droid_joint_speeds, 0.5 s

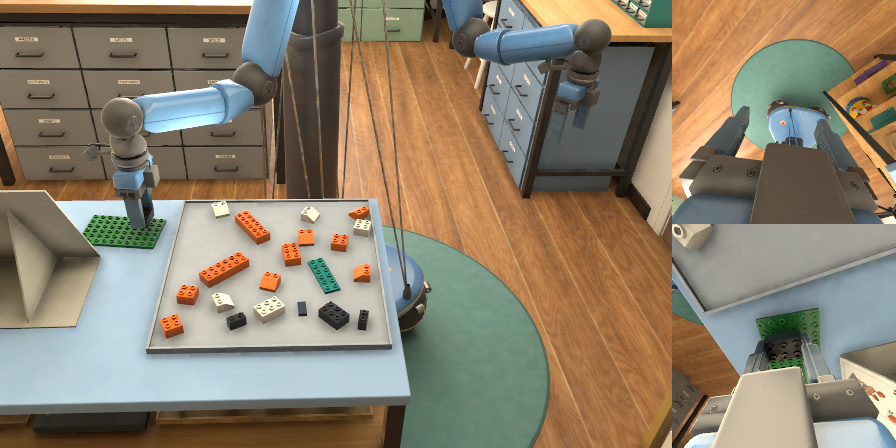R joints 87 14 88 0 -102 -130, 106 -659 906, 0 0 -100, 69 -72 0, 46. L joints 0 21 92 0 -113 0, 551 217 983, 0 0 -100, 0 -100 0, 94. Torso joints 771. Base. Camera 1158 -1093 1698, -58 55 -60, 67 74 2

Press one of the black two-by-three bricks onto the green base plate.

[0.00, 0.00, -0.03, 0.00, 0.03, 0.00, 0.61, 0.00, 0.00, 0.00, 0.00, 0.00, 0.00, 0.00, 0.000, 0.000, 0.000, 0.000]
